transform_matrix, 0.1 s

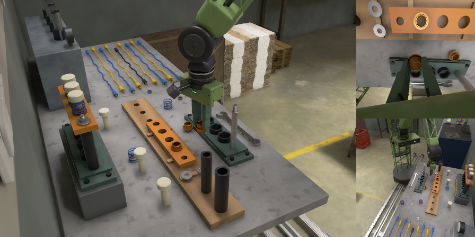R 886 -49 96, 0 0 -100, 89 -46 0, 23. Base. Camera 660 679 600, 32 -79 -53, -94 -35 -4
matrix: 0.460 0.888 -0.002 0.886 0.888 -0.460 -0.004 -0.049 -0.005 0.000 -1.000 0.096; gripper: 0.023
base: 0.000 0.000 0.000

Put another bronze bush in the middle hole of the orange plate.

matrix: 0.307 0.952 -0.001 0.913 0.952 -0.307 -0.005 -0.045 -0.005 0.000 -1.000 0.114; gripper: 0.015
